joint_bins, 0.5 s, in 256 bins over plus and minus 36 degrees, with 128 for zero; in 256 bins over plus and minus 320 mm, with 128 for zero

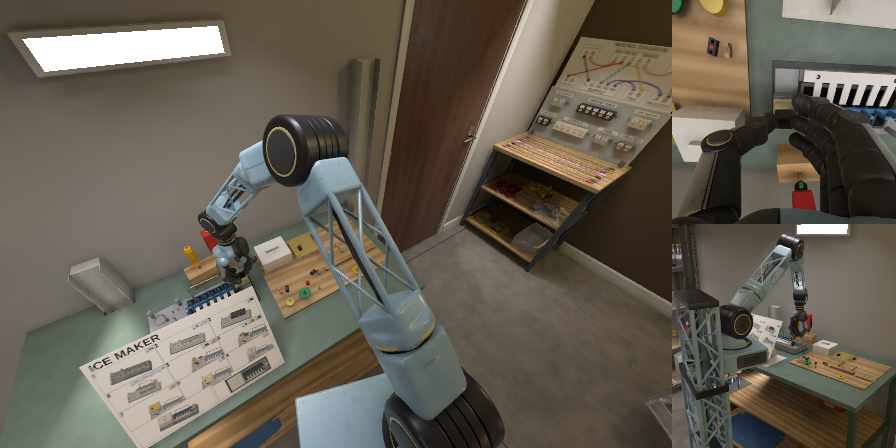R joints -17 49 23 93 -24 43 -59, 669 395 129, 0 1 -100, -34 94 1, 16, tips 0 -21 176, 30 18 178, 0 19 177, -30 19 178. Torso joints 632. Base. Camera 19 183 928, 71 -17 -69, -24 -97 0

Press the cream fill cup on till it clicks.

127 131 127 127 127 126 128 32 128 128 128 128 128 128 128 128 128 128 128 128 128 128 128 128
